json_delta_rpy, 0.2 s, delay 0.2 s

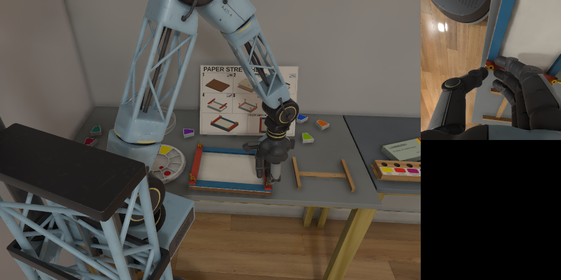R 448 -271 87, 0 0 -100, 88 48 0, 11, tips 0 -18 176, 30 16 178, 0 16 178, -30 16 178. Base. Camera -348 -398 864, 72 31 -62, 40 -92 0

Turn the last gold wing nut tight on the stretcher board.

{"arm": {"position": {"x": 0.0, "y": -0.4, "z": -12.8}, "rotation": {"roll": 0.0, "pitch": 0.0, "yaw": -10.4}}}
